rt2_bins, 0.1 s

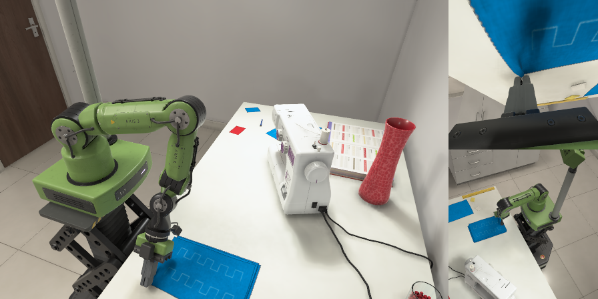R 288 -163 29, -2 -57 -82, 100 -4 0, 1. Camera 656 -521 788, -29 77 -56, 94 35 0

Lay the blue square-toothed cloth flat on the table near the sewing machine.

0 120 125 128 128 128 128 255
